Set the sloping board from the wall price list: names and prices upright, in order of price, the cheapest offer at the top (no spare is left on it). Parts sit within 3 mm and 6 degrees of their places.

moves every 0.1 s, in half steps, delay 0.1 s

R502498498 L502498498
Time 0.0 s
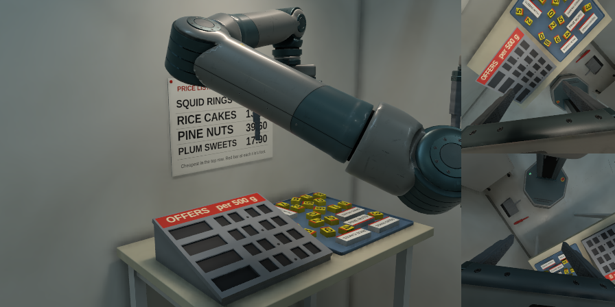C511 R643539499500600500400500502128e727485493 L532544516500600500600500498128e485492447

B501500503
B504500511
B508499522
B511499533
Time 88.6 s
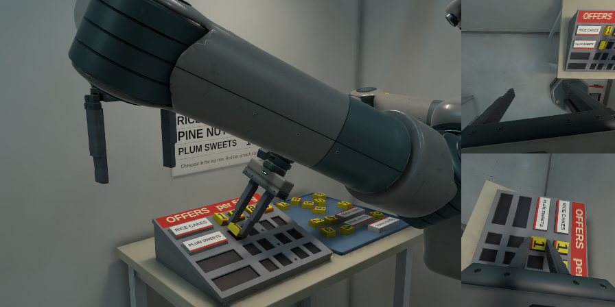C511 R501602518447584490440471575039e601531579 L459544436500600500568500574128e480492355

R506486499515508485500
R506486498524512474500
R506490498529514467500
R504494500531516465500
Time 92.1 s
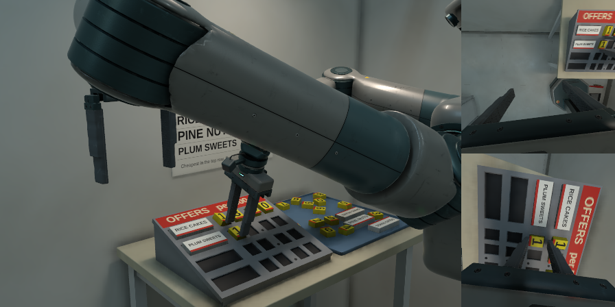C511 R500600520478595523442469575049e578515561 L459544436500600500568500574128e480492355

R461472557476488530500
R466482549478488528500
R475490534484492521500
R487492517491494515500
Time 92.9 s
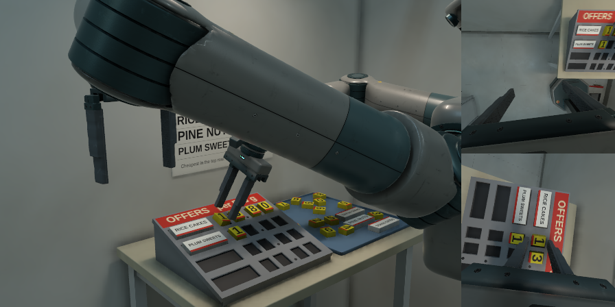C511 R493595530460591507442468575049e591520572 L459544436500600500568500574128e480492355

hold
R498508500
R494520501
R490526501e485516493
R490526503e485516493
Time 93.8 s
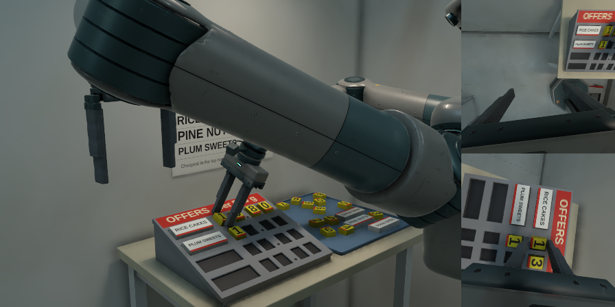C511 R491600531460591507441469575049e589523572 L459544436500600500568500574128e480492355

hold
R502498500498502500485
hold
hold
R504498500500500500500
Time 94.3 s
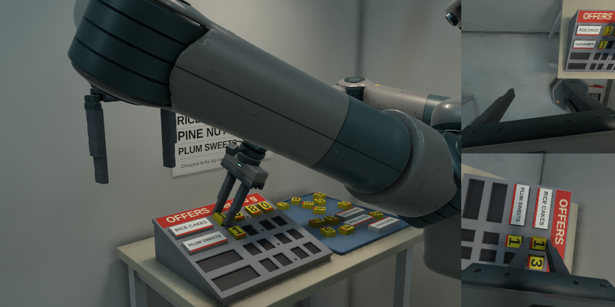C511 R491600531460591507442469575039e589523572 L459544436500600500568500574128e480492355

R504494498
R506486496500500500494
R508480495504502496500
R510476497511506485500
R510482499518508476500
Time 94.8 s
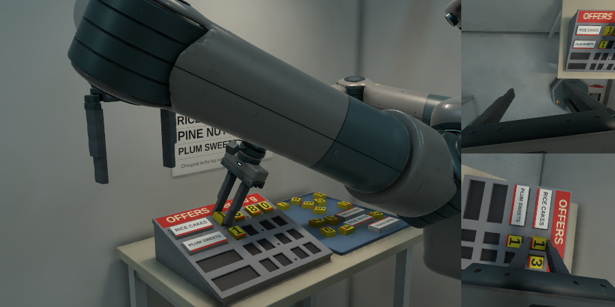C511 R491599530460591507442469575039e589522571 L459544436500600500568500574128e480492355

R508490501524512470500
R506498503524510470500
R504502506518508478500
R504502506511506487500
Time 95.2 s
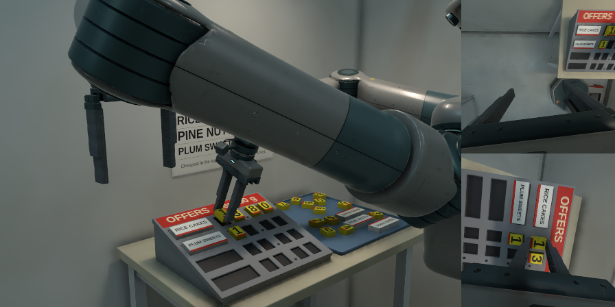C511 R492597530475595520441469575039e578516562 L458544436500600500568500574128e480492355

hold
hold
hold
R502498500
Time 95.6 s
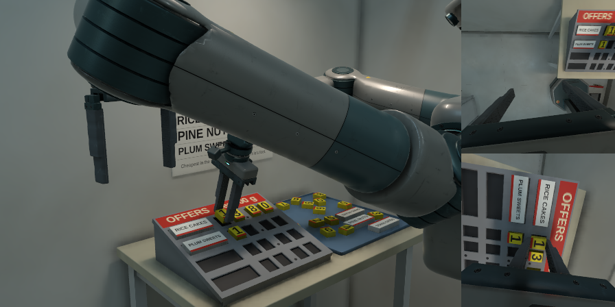C511 R493598531480595523442469575039e577515560 L459544436500600500568500573128e480492355

hold
hold
hold
R502500500502500502500
R500504502
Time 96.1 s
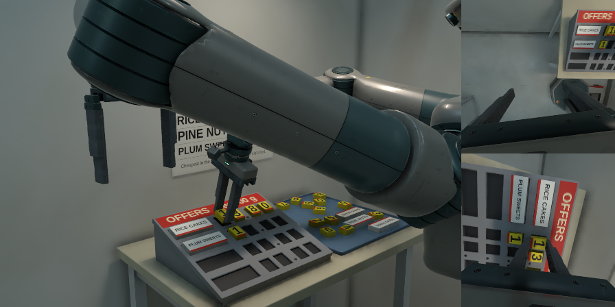C511 R492598531480595523442469575039e577515560 L459544436500600500568500574128e480492355

R500508502
R500510502502500500500
R500512502
R500512502
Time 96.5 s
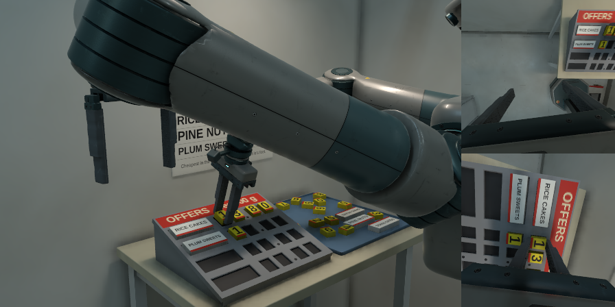C511 R492600531479595525442468575039e576516560 L459544436500600500568500574128e480492355

R500508502
hold
hold
hold
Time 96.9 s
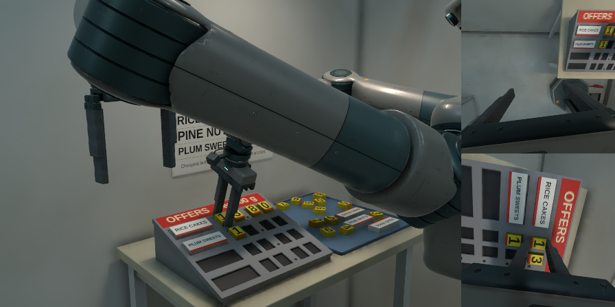C511 R492601532480595525442468575039e576517560 L459544436500600500568500574128e480492355

R502498500500500500511
hold
R502496500
R506482496
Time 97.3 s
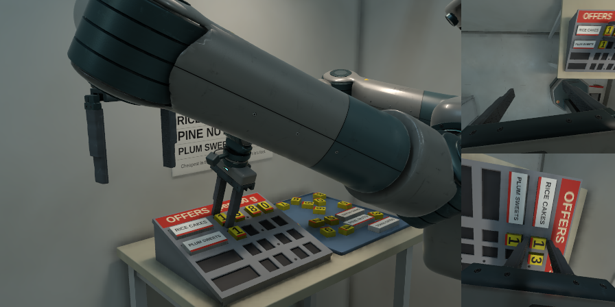C511 R492601532480595525442468575050e576517560 L459544436500600500568500574128e480492355

R509464491498502502500
R517438487494516504500
R525416484491534507500
R538394495483558509500e529440506
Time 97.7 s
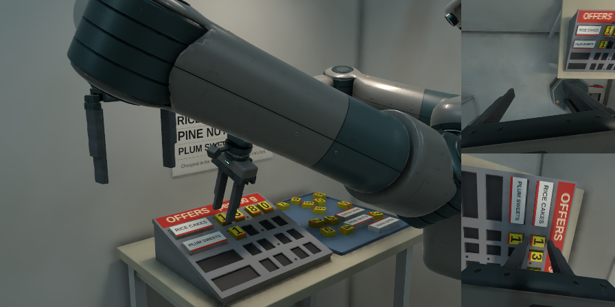C511 R493594530480595524447469579050e577513560 L459544436500600500568500574128e480492355

R551380514477578514500
R569400556475592514500
R578430596473598514500
R581474628473600512500
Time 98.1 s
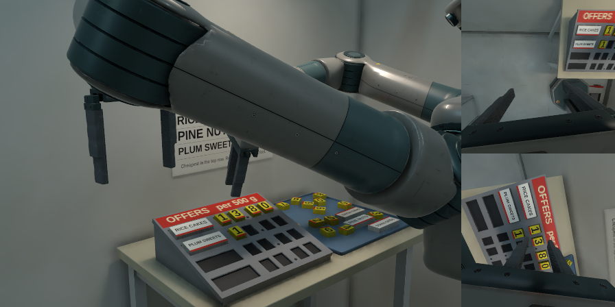C511 R500579534482596521483476595050e584505562 L459544436500600500568500574128e480492355

R578506644475600512500
R575526652477602510500
R573536654477602510500e591536561
R573540654479602508500e587536553
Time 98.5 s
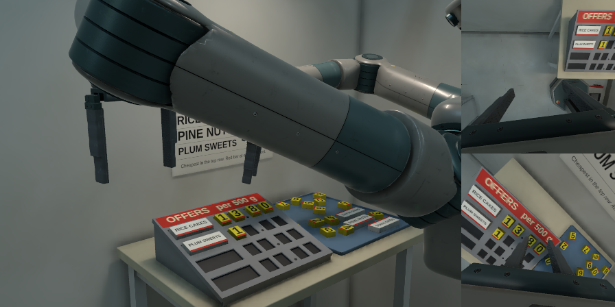C511 R512579556486598517537490592050e599507574 L459544436500600500568500574128e480492355

R573542654481602508500e580538545
R573542654480602506500e569538538
R573544654482602505500
R573544654482602504500
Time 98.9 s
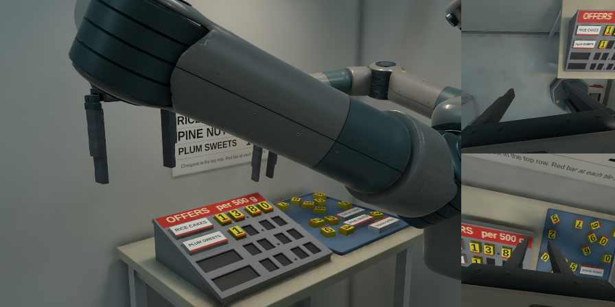C511 R524587583491599511584502554050e616514583 L459544436500600500568500574128e480492355

R571546655484604503500
R571552653486604501500
R568564645488604501500
R561578627488604499500
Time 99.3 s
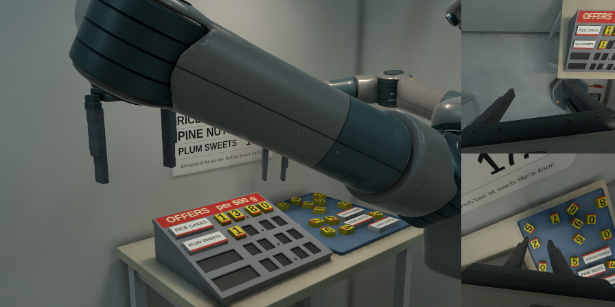C511 R534593603494600507600506507050e622519586 L459544436500600500568500574128e480492355

R551590604490604499500
R536594571490604497500
R523590540492600497500
R511574517494588497500
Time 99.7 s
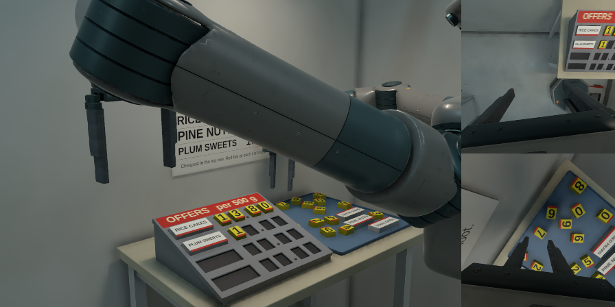C511 R541607619498600502588503452050e622527587 L459544436500600500568500574128e480492355

R506554505496572496500e471528494
R504530502498548498500e481510494
R502514500e488504495
hold
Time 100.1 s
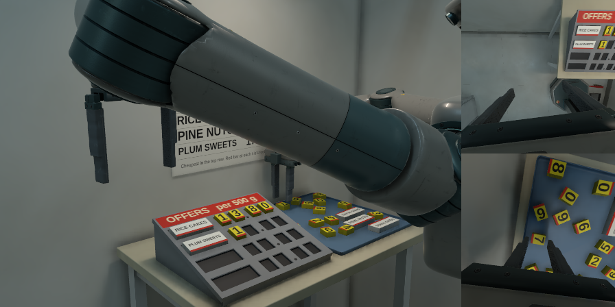C511 R542616621500600500564500423050e619532587 L459544436500600500568500574128e480492355

hold
hold
hold
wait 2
R502498498
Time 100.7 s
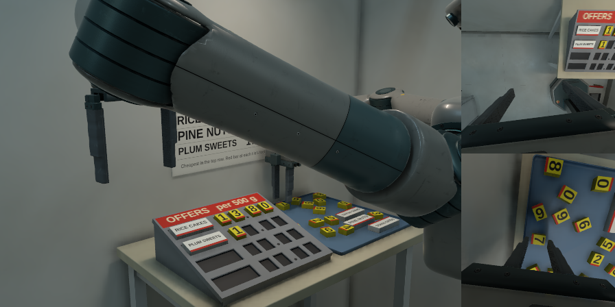C511 R542616621500600500563500422050e619532587 L459544436500600500568500574128e480492355

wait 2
R504502500
R506506503500498500500
R506514503
R506520503
R504524500
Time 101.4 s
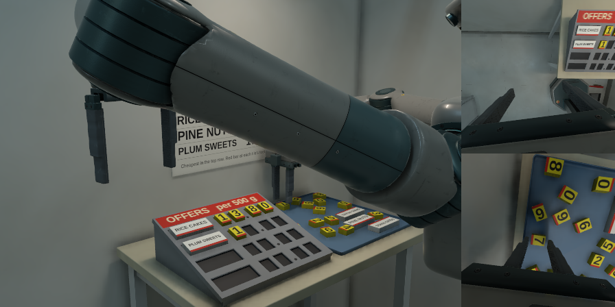C511 R542618621500600500563500422050e619533587 L459544436500600500568500574128e480492355

R502524500
R502518498
hold
hold
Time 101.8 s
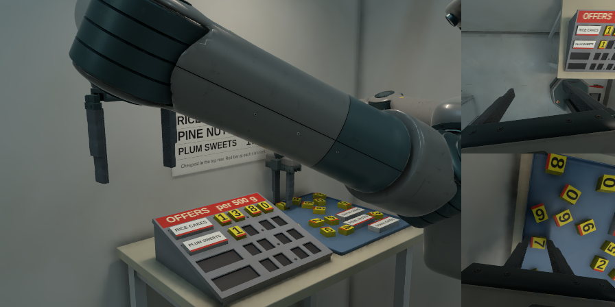C511 R542621621500600500563500423050e619535587 L459544436500600500568500574128e480492355

hold
R502498500
hold
R502498500500500500484
hold
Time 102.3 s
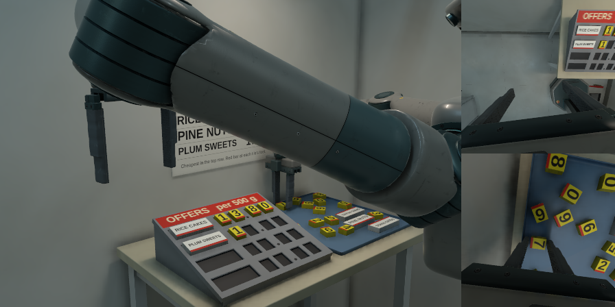C511 R542622621500600500563500423045e619535587 L459544436500600500568500574128e480492355

hold
hold
R502494500
R502480500500500500494
R502462498500496500500
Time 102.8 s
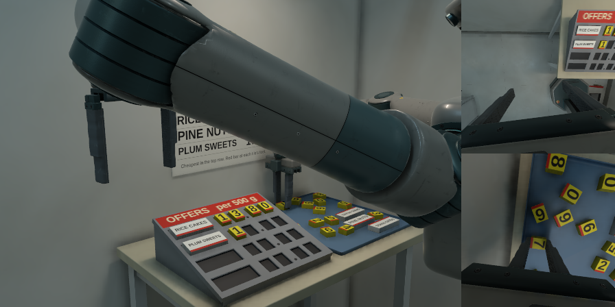C511 R542621621500600500563500423039e618535587 L459544436500600500568500574128e480492355

R502436498502482502500
R501412494504460502500
R496386482506432503500
R491370461508410503500
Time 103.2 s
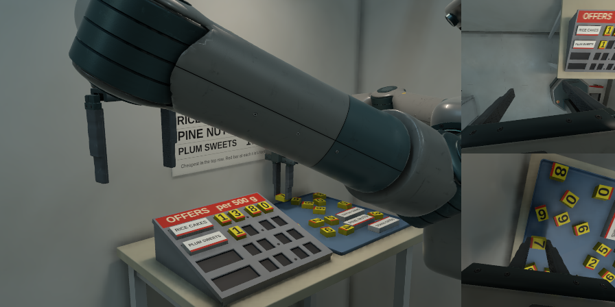C511 R542610621499600501576502434039e621528587 L459544436500600500568500574128e480492355

R482374429510396503500
R476388400512390501500
R469418374512388499500
R464444357512388499500e493460491
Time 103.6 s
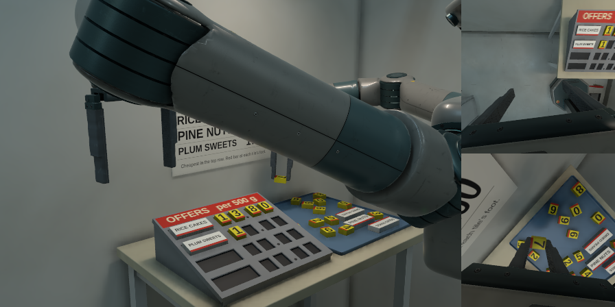C511 R538592608495600507599505486039e625519587 L459544436500600500568500574128e480492355

R461468347514386497500
R461480341516386497500
R460488337516386495500
R460490339518388495500
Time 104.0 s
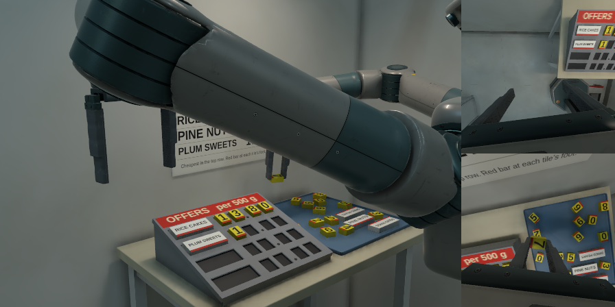C511 R532588584492599512589502546039e622514585 L459544436500600500568500574128e480492355

R460492337517388493500
R460492339519388492500e425478468
R460492339519388490500e416476461
R461494341521388490500e410472453
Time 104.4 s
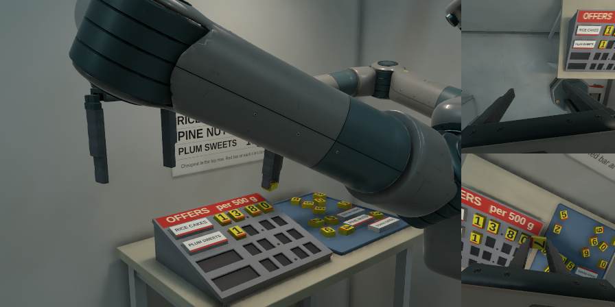C511 R525586559488598516546491588039e611510581 L459544436500600500568500574128e480492355

R461500341523390488500e399482446
R459508345525390486500e392486439
R456530359525390486500e390502435
R456552381525392484500
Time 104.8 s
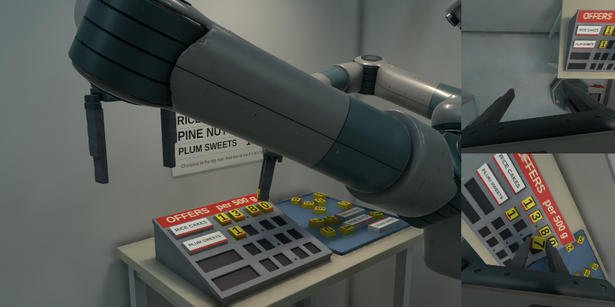C511 R518588535484597521488477597039e595507572 L459544436500600500568500574128e480492355

R461570423523406486500
R471576462519424488500
R481566490513450493500
R490550503
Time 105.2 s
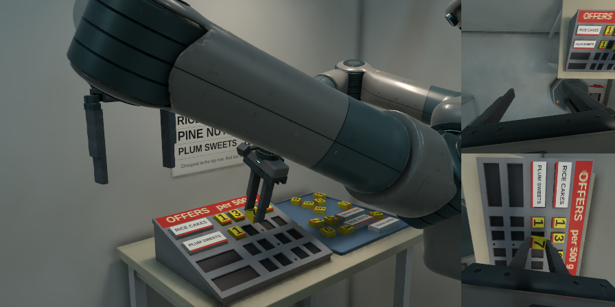C511 R512599525481595524445470578039e585512566 L459544436500600500568500574128e480492355

R496530504
R498514502500496500500
hold
R502500500
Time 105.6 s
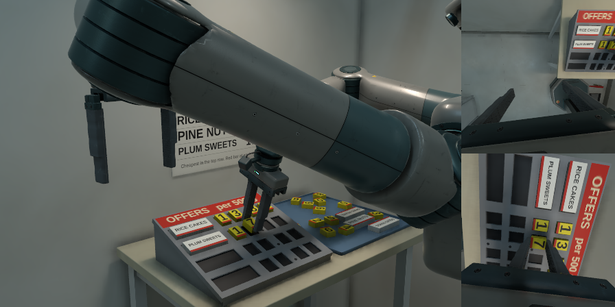C511 R511603526481595524441470575039e584515566 L459544436500600500568500573128e480492355

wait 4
R504498502
hold
hold
R502500502
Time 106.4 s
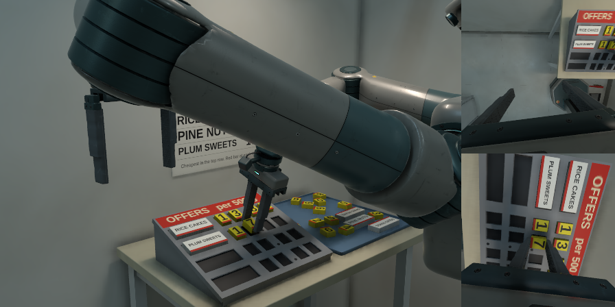C511 R511603526481595523441470575039e584515566 L459544436500600500568500574128e480492355

R502502502
R500506504
R500508504
R500510504
R500512504
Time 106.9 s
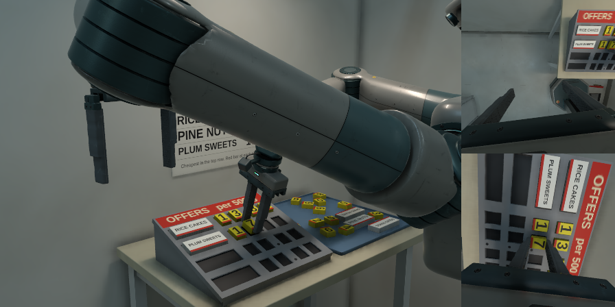C511 R511604527481595523441470575039e584516566 L459544436500600500568500574128e480492355

R500512504
R500508502
hold
R502500500
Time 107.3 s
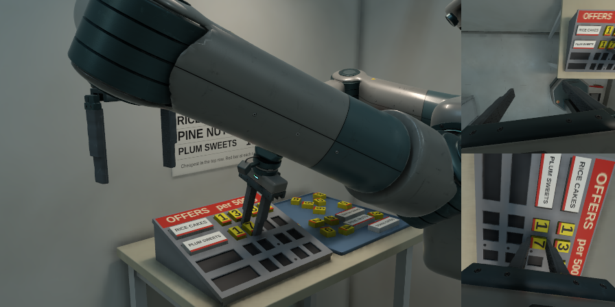C511 R511606527481595524441470575039e584517566 L459544436500600500568500574128e480492355

hold
hold
R502500500500500500511
hold
hold
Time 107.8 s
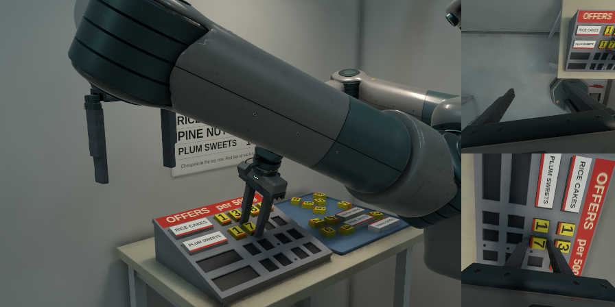C511 R510606527481595524441470575050e584517566 L459544436500600500568500574128e480492355

hold
R504490498
R507474493
R516452495498508502500
R526430500494522504500e525458508
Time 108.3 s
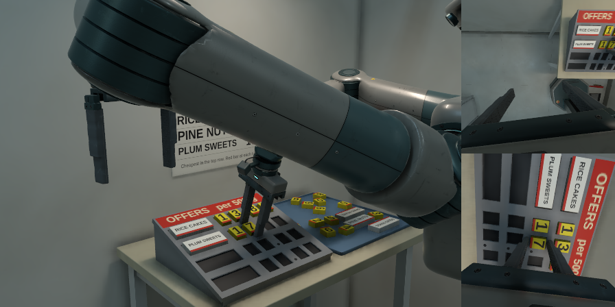C511 R511604527481595524442470575050e584516566 L459544436500600500568500574128e480492355

R542424525489540507500e548454522
R559430561483560509500
R575452600479576510500
R583476631477584512500
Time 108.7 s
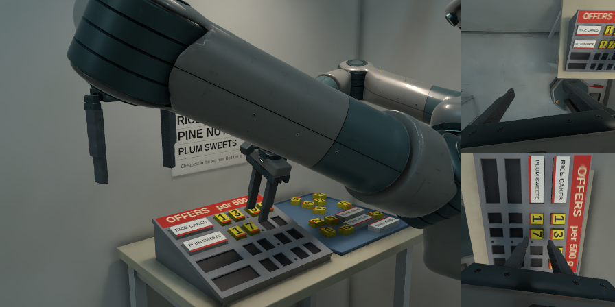C511 R517593531482596522461472588050e595509572 L459544436500600500568500574128e480492355

R585498649477588510500
R585510655477588510500e634532567
R583518658479590508500e627532556
R584520660481590508500e622532546
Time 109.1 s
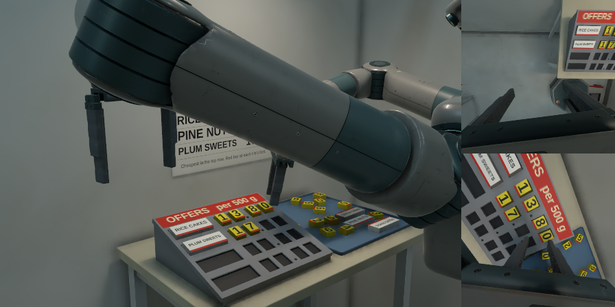C511 R530593554486598517507484598050e616514583 L459544436500600500568500574128e480492355

R586522661480590506500e613532537
R586522661482590505500
R584522662482590504500
R584522662484590503500
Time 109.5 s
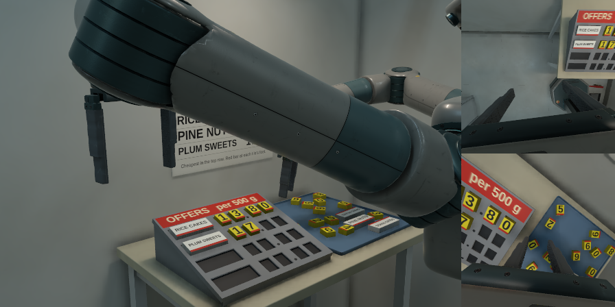C511 R542596579490599512553495585050e634519588 L459544436500600500568500574128e480492355

R584524662484590501500
R584526660486592501500
R579536652488592499500e535530507
R574546636488592497500e518530504
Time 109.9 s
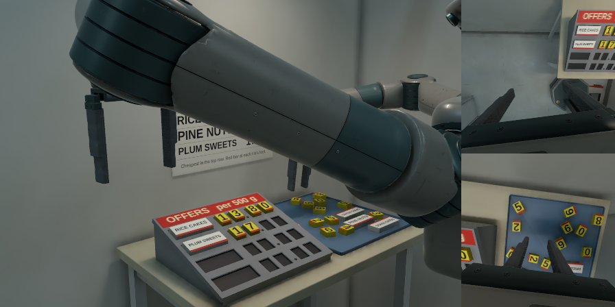C511 R553600601493600507584502555050e643523590 L459544436500600500568500574128e480492355

R559558609490590497500e498532504
R545568577492592497500e486534503
R528568546494584497500
R516556523494572497500
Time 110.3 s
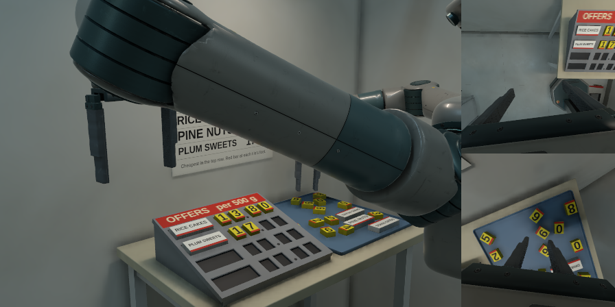C511 R563608620497600502600502508050e645527591 L459544436500600500568500574128e480492355

R507540507496554496500
hold
hold
hold
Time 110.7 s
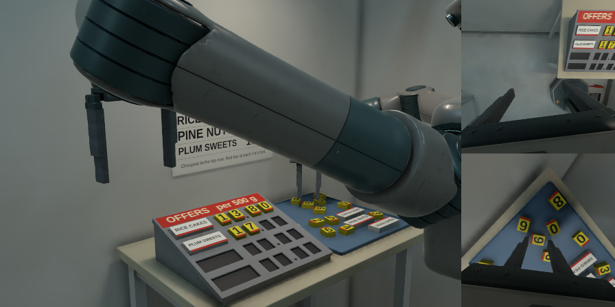C511 R565616622500600500597500475050e643531591 L459544436500600500568500574128e480492355

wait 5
R500498498
hold
hold
R500510498
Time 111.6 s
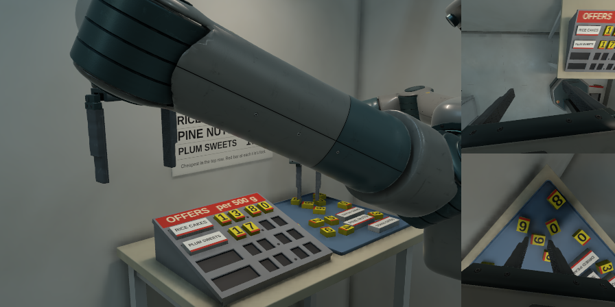C511 R565616622500600500596500473050e642531591 L459544436500600500568500574128e480492355

R500520498
R500528500
R500528500
R502520500
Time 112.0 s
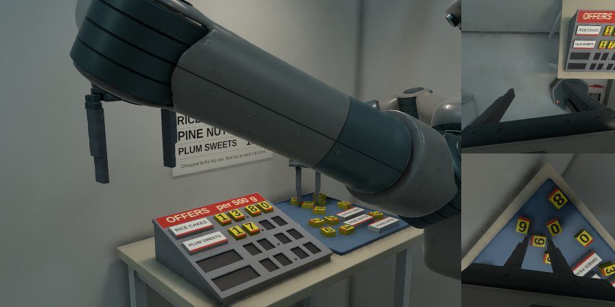C511 R565620622500600500596500473050e642533591 L459544436500600500568500574128e480492355

hold
hold
hold
hold
R502498498500500500484
